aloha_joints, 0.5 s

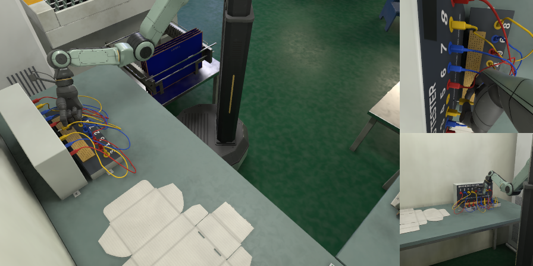R joints -37 40 70 32 -93 122, 558 554 913, -20 93 -30, 5 -30 -95, 0, tips 22 43 129, 25 69 132, 8 54 75, -13 52 67. Torso joints 595. Base. Camera 28 1259 1761, 1 -63 -78, -100 -2 0
[-0.642, 0.691, 1.224, 0.559, -1.624, 2.121, 0.00, 0.022, 0.043, 0.129, 0.025, 0.069, 0.132, 0.008, 0.054, 0.075, -0.013, 0.052, 0.067, 0.595, 0.000, 0.000, 0.000]

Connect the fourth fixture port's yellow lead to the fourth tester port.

[-0.645, 0.701, 1.204, 0.553, -1.613, 2.116, 0.00, 0.027, 0.072, 0.109, 0.031, 0.040, 0.110, 0.008, 0.053, 0.076, -0.013, 0.051, 0.068, 0.595, 0.000, 0.000, 0.000]
